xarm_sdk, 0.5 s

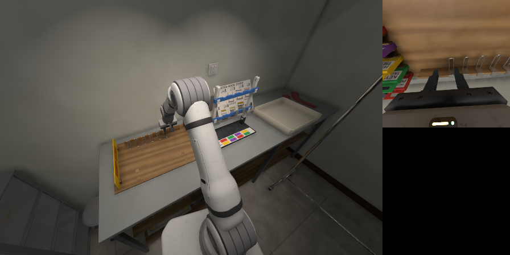R 695 125 107, 33 7 -94, -22 98 -1, 39. Base. Head -14 41. Camera 5 130 715, 73 -18 -66, -24 -97 0
arm.set_servo_cartesian([694.7, 124.6, 107.1, -179.6, 19.8, -167.2])
arm.set_gripper_position(298)
base.move(0.0, 0.0, 0.0)
head.move(-14.2, 41.3)

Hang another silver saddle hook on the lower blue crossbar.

arm.set_servo_cartesian([723.5, 150.7, 62.4, -180.0, 21.5, -167.4])
base.move(0.2, 0.0, 0.0)
